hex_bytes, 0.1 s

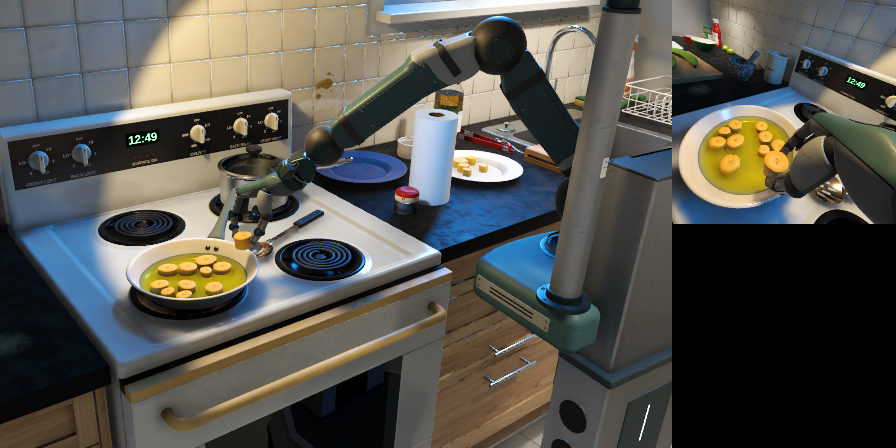R -154 609 1252, -23 91 -34, -83 0 55, 18, tips 15 24 124, 15 69 125, 6 45 64. Base. Camera 725, 2 42 91, 100 -4 0

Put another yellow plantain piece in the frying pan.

8167FF823800800800F9D800800800800800800800800800800800800
